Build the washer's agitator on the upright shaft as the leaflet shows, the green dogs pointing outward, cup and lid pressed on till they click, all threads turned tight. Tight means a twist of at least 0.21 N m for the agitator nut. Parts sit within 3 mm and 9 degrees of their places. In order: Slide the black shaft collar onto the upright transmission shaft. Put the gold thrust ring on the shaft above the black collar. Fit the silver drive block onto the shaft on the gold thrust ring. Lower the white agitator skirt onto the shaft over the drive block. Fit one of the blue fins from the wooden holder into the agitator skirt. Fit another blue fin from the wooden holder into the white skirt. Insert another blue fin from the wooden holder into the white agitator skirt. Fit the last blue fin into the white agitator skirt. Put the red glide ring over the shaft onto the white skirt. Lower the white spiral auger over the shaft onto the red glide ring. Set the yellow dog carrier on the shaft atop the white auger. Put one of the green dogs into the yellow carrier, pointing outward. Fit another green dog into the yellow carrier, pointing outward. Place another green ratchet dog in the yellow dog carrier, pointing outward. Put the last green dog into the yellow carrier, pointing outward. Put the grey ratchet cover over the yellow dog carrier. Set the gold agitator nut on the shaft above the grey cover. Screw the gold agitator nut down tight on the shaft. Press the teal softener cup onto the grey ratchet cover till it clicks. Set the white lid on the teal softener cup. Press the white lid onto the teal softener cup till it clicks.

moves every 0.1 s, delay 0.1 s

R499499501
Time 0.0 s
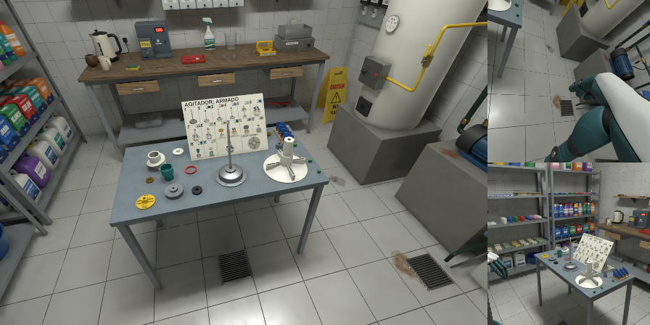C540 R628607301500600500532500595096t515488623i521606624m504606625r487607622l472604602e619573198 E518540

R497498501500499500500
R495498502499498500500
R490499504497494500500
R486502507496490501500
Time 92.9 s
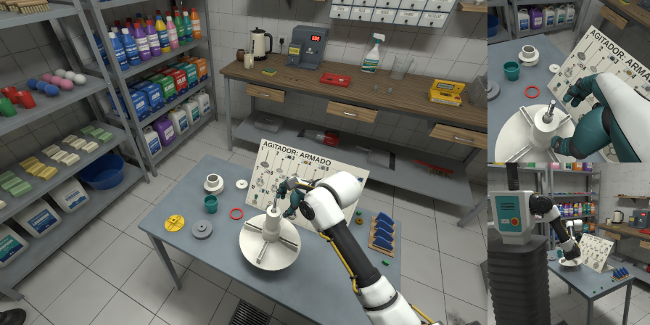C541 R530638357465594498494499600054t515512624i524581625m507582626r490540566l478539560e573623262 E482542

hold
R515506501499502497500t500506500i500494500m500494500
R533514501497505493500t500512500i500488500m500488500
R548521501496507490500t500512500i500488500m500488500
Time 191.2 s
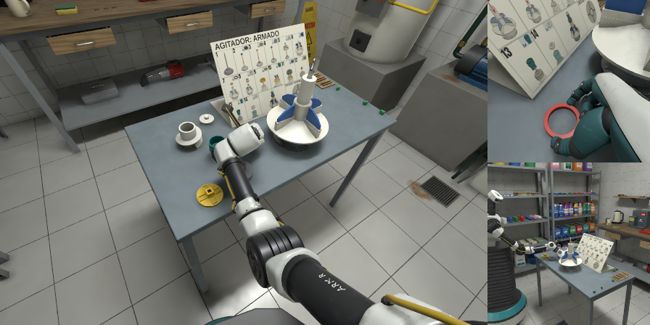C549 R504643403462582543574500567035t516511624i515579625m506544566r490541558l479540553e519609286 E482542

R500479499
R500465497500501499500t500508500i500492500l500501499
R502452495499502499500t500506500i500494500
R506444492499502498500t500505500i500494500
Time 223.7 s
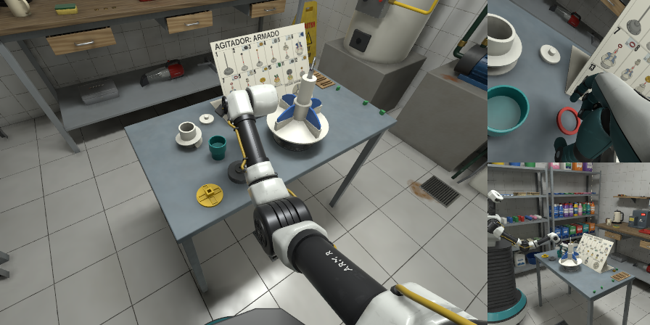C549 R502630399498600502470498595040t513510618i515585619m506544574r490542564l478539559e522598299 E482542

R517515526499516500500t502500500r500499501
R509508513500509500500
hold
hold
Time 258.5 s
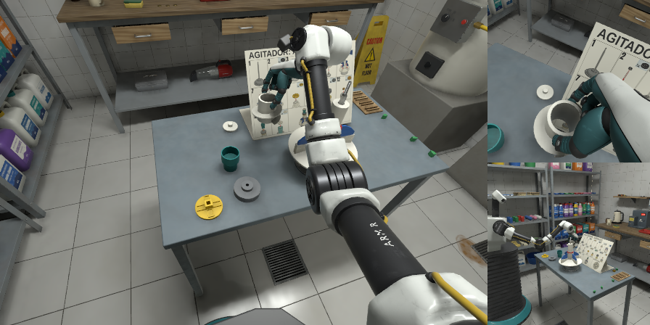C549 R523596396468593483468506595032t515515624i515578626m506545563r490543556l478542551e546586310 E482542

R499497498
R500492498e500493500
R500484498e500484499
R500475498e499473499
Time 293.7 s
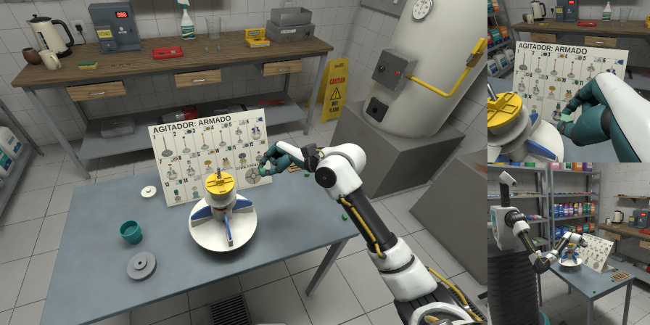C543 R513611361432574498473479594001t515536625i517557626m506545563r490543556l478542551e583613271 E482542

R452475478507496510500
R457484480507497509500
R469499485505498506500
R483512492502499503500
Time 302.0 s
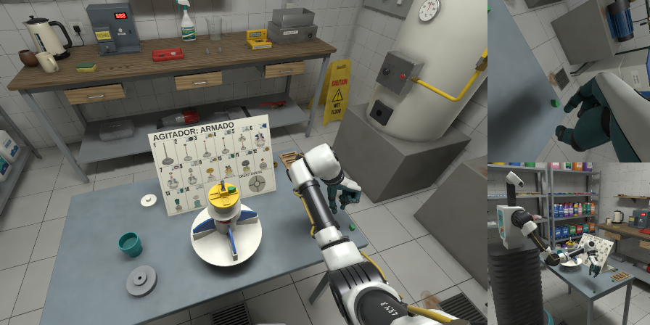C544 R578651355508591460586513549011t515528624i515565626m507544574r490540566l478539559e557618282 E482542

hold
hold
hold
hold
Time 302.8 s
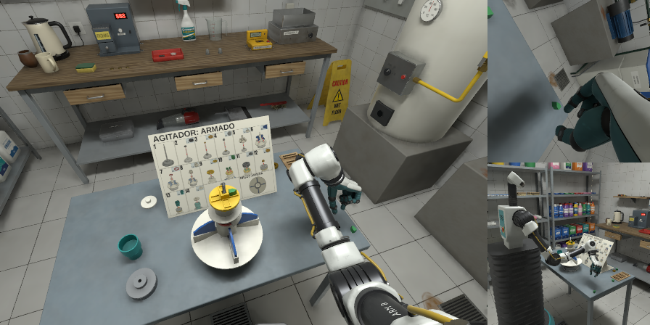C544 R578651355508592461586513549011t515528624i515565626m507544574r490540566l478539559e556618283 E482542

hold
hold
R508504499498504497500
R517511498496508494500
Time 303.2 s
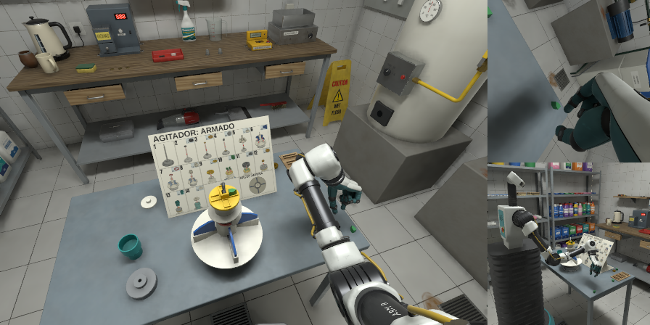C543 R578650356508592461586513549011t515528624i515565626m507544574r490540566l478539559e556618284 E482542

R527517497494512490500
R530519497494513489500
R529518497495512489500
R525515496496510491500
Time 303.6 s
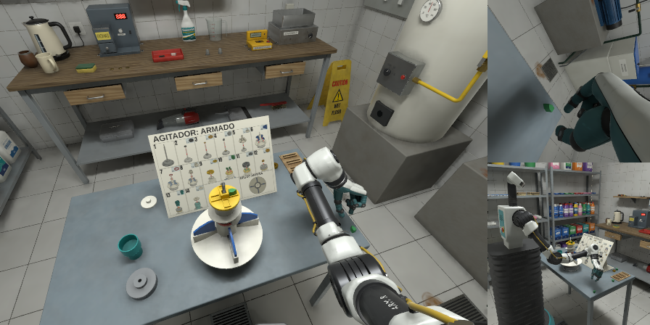C543 R587656355512588453593507536011t515528624i515565626m507544574r490540566l478539559e556616288 E482542

R515508497
R506502498500502497500
hold
R499498498
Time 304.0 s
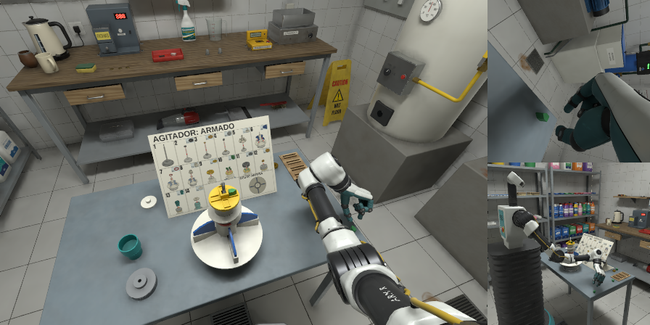C543 R594661354514585449596500527011t515528624i515565626m507544574r490540566l478539559e556613291 E482542

hold
hold
R502509497
R504520495
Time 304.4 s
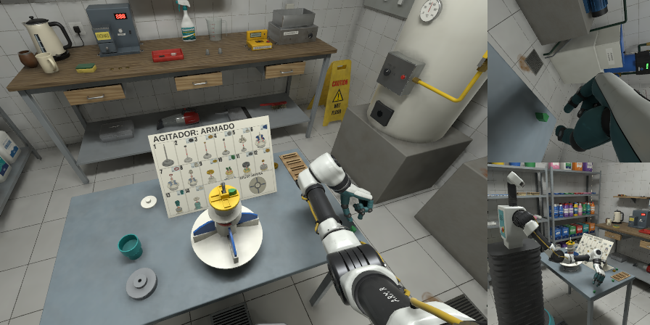C543 R594661353515585449596500527011t515528624i515565626m507544574r490540566l478539559e556614291 E482542

R505526493
R504522494
R503517494
R501513494
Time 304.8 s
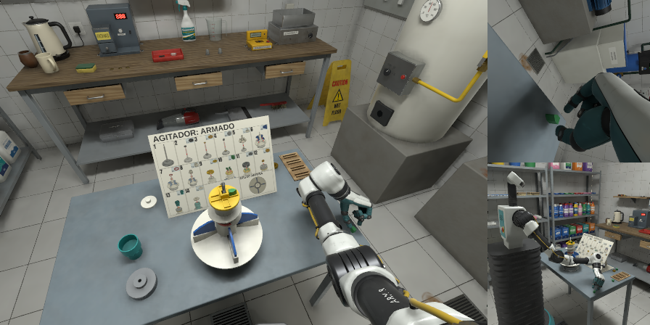C543 R596669352515585449596500527011t515528624i515565626m507544574r490540566l478539559e555614290 E482542

hold
R499501498
hold
hold
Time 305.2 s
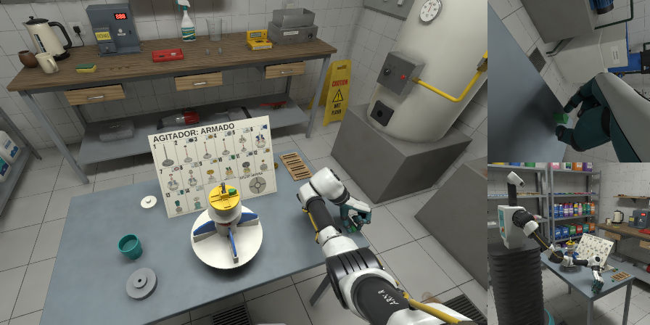C543 R596673351515585449596500527011t515528624i515565626m507544574r490540566l478539559e555615290 E482542

Rt500505500i500493500
hold
Rt500505500i501493500
Rt500505500i501493500
Rt500505500i501493500
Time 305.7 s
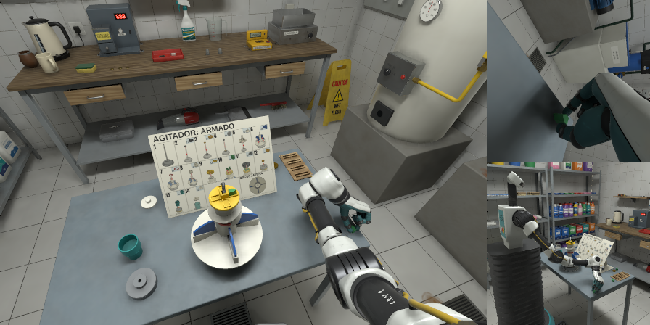C543 R596673351515585449596500527004t515533625i516559626m507544574r490540566l478539559e555615290 E482542

Rt500502499i501495498
Rt500507497i501492496m500500498r500500498l501500499
Rt501512496i502489495m500500497r500500497l501500497
Rt502514496m500500497
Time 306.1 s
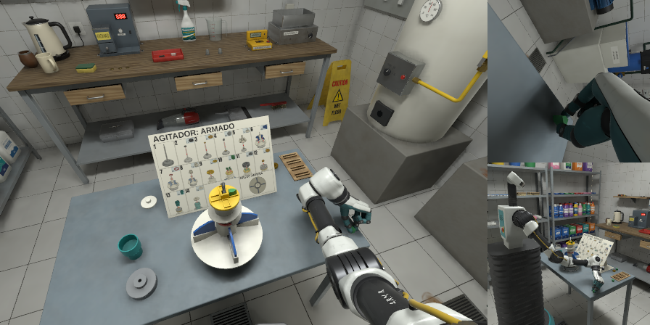C543 R596673351515585449596500527002t515532625i516555627m506544574r490540566l479539559e555615290 E482542

Rt502514496i502488496m500500497r500500497l501500497
Rm500500497r500500497
Rt502512496m500500497l500501498
Ri502487495m500500497r500500497l500500498
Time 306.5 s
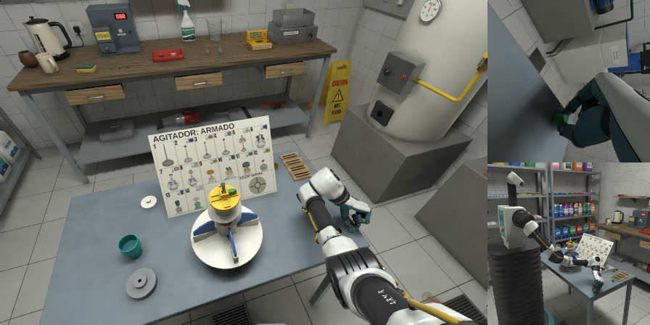C543 R596673351515585449596500527001t515534624i516556626m507544570r490540562l479539555e555615290 E482542

R500496499
R500488499m500500497r500501497l500501498
R499476499500499501500
R495463500499495501500m500500497r500501498l500501498
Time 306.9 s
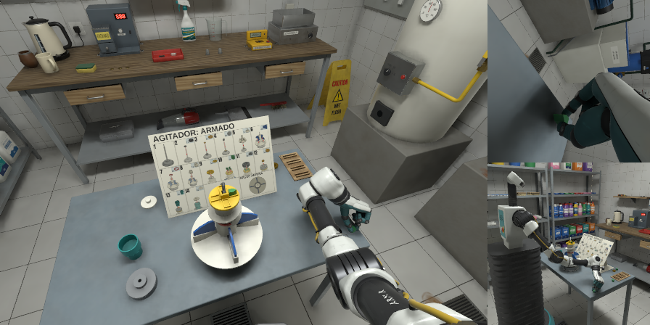C543 R596672351515585449596500527001t515534624i516556626m507544567r490540559l479540553e555615289 E482542

R490454501498490502500
R482448502498483503500m500501498r500501498l500501499
R475445503497477504500
R470446502497472504500
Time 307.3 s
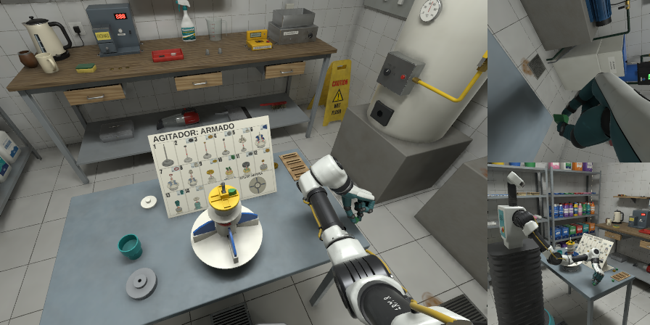C543 R593657352519584450592503539001t515534624i516556626m507544564r490541557l478541551e559617286 E482542

R468447502498469504500
R467447501500468504500
R466447501501469503500r499501500
R465449501502470503500
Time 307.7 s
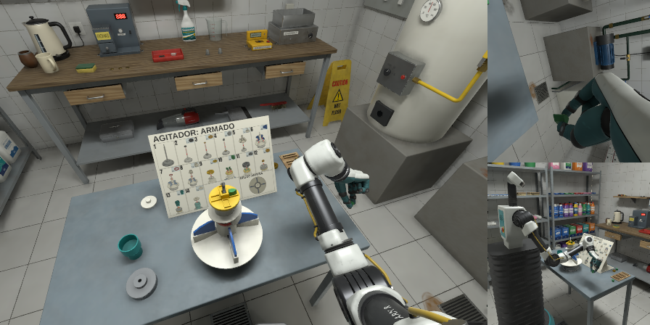C543 R582637353532585458570508570001t515534624i516556626m507545563r490542556l478542551e558619281 E482542

R464451501502471502500
R465456501502474501500
R469463501502479500500
R480477501501488500500
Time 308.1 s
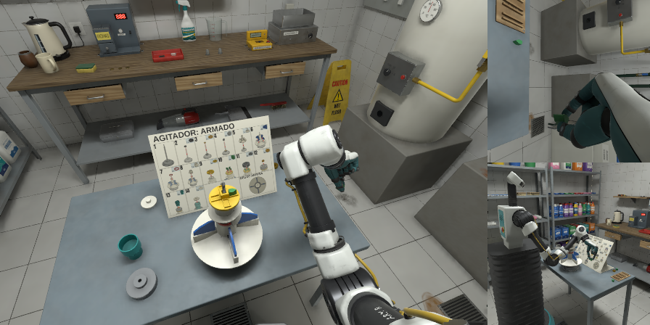C543 R569619355543587475539507592001t515534624i516556626m507545563r490543556l478542551e551620282 E482542

hold
hold
hold
R500499499500500500500
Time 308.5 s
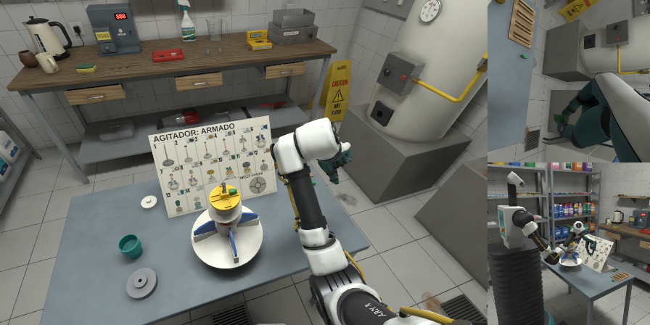C543 R565614356546587481529506596001t515534624i516556626m507545563r490543556l478542551e547620284 E482542

B498502503
B490508510
B479516521
B468523531
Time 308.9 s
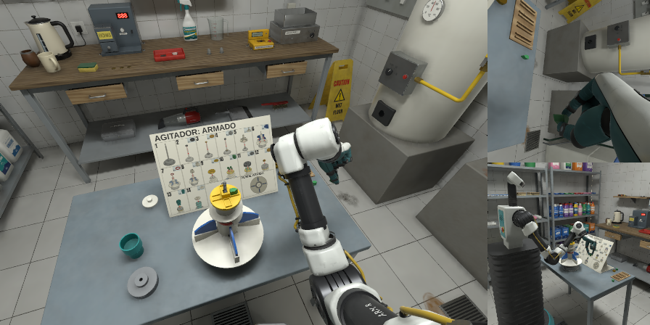C544 R565614355545587480529507596001t515534624i516556626m507545563r490543556l478542551e546620282 E482542

B459529539
B453533545
B451535548
R500499500 B453533547
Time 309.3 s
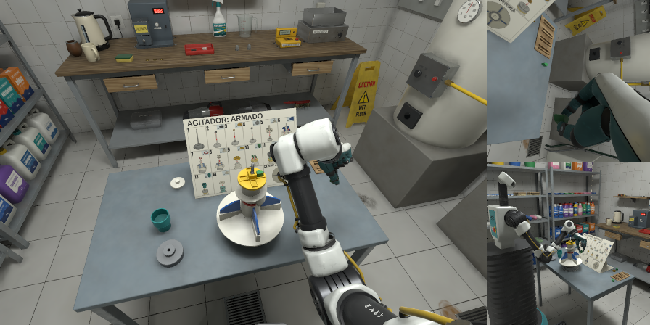C544 R564613354546587481529506596001t515534624i516556626m507545563r490543556l478542551e547620282 E482542

B457530542
B464526536
B473520527
B484512517
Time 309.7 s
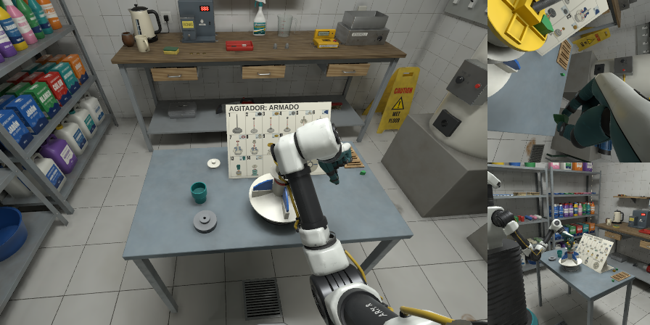C543 R565613356546587481529506596001t515534624i516556626m507545563r490543556l478542551e548620285 E482542

hold
hold
hold
hold
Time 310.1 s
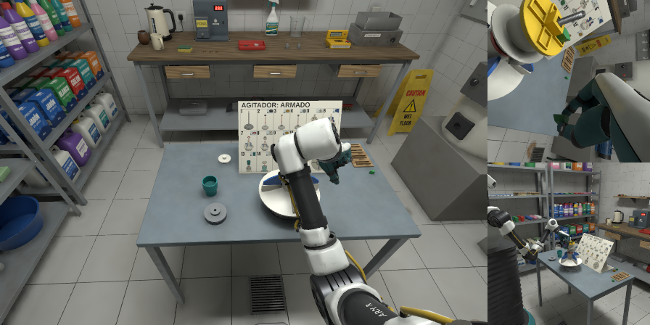C543 R565614356546587481529506596001t515534624i516556626m507545563r490543556l478542551e548620284 E482542

hold
hold
hold
hold
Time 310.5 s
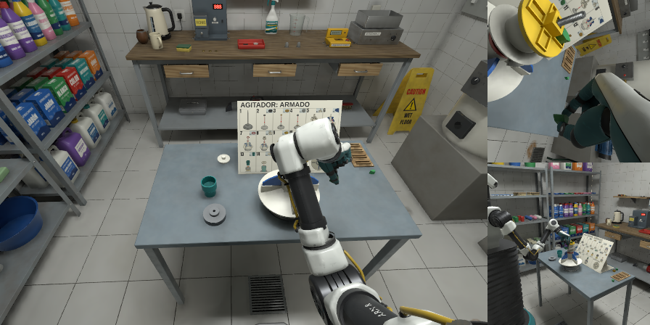C543 R565614355546587481529506596001t515534624i516556626m507545563r490543556l478542551e547620284 E482542

hold
hold
hold
R483489502499495499500
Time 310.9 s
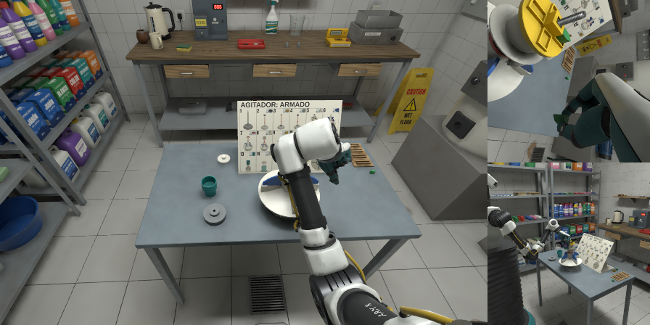C543 R565614356545587480529506596001t515534624i516556626m507545563r490543556l478542551e547620283 E482542

R467480505497490498500t503512497
R453472509495487497500
R450472512493486495500
R450475517492486494500
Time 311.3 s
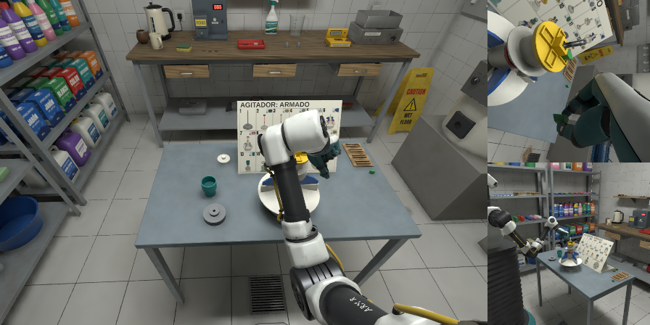C543 R555608358549585482519509598001t516534624i516556626m507545563r490543556l478542551e534618288 E482542

R452479523490486492500
R459485532488487490500
R467493539487488488500
R481504541489491488500
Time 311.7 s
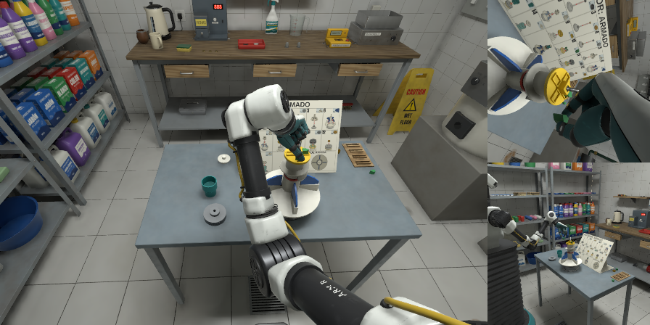C543 R540601365559579482505519598001t516534625i516556626m507545563r490543556l478542551e516607295 E482542

R494512536491494489500
R503518523
R506518509
R504513500501499500500
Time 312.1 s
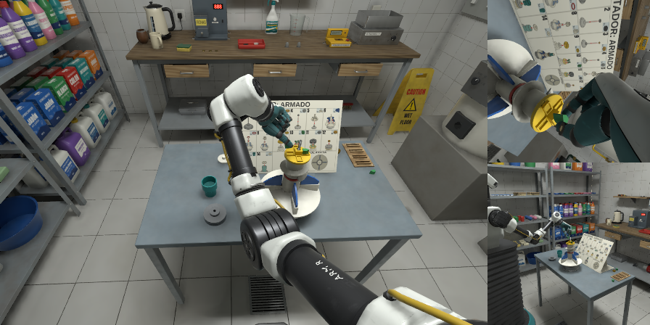C543 R534603380572565478498534594001t516534625i516556626m507545563r490543556l478542551e513598302 E482542

hold
hold
hold
hold
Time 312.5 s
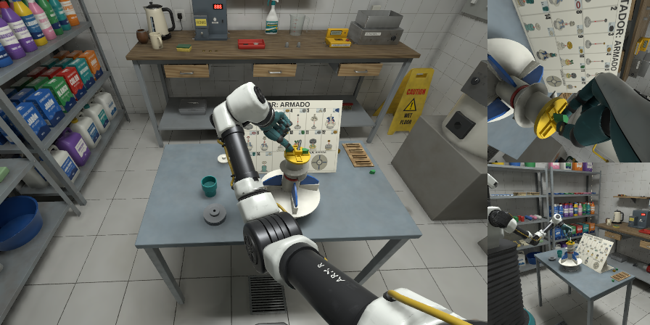C543 R535607381573565479497534594001t516534625i516556626m507545563r490543556l478542551e514600301 E482542

R502501500500498499500
R504504501499497497500t501513496
R504506501499497497500
R502505500
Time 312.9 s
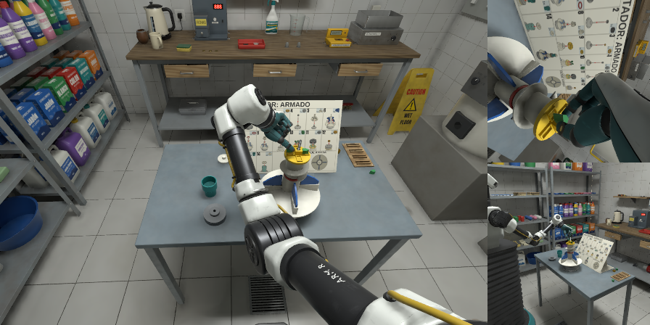C543 R536608382574564480496534594001t516534625i516556626m507545563r490543556l478542551e515601301 E482542

R500503501500503500500
R499500502501507500500
R499498503501510500500
R499498502502509501500
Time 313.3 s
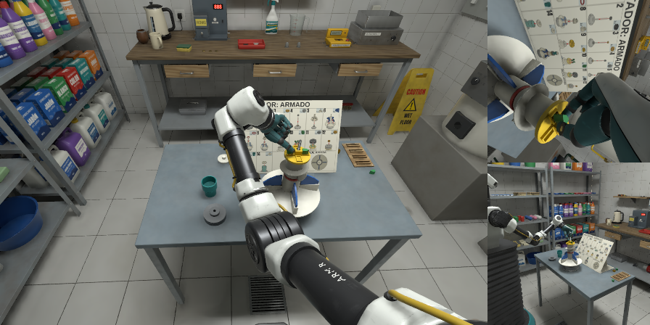C543 R537610383574563476501535594001t516534625i516556626m507545563r490543556l478542551e515600302 E482542

R500497500507507504500
R501497497513504508500
R502497496517503511500
R502497495519502512500
